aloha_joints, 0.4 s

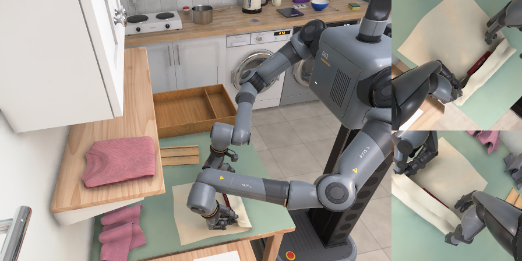R joints 46 19 -63 88 43 -87 63, 498 40 862, -50 -4 -87, 86 8 -50, 70, tips 17 4 123, 28 90 125, 6 90 125, -13 40 67. L joints 39 31 -37 69 64 -103 22, 508 210 860, -85 -2 -53, -52 19 83, 0, tips 17 -38 123, 24 -51 125, 6 -49 125, -14 -42 56. Torso joints 735. Base. Camera 681 720 1699, -9 -76 -64, -99 16 -5
[0.682, 0.546, -0.641, 1.196, 1.121, -1.793, 0.382, 0.00, 0.017, -0.038, 0.123, 0.024, -0.051, 0.125, 0.006, -0.049, 0.125, -0.014, -0.042, 0.056, 0.797, 0.335, -1.098, 1.529, 0.745, -1.514, 1.108, 0.73, 0.017, 0.004, 0.123, 0.028, 0.090, 0.125, 0.006, 0.090, 0.125, -0.013, 0.040, 0.067, 0.735, 0.000, 0.000, 0.000]

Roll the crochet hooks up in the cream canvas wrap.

[0.682, 0.546, -0.641, 1.196, 1.121, -1.793, 0.382, 0.01, 0.020, -0.064, 0.112, 0.023, -0.035, 0.118, 0.006, -0.037, 0.118, -0.013, -0.042, 0.057, 0.796, 0.339, -1.094, 1.529, 0.750, -1.513, 1.103, 0.74, 0.017, 0.004, 0.123, 0.027, 0.090, 0.125, 0.006, 0.091, 0.124, -0.013, 0.040, 0.067, 0.735, 0.000, 0.000, 0.000]
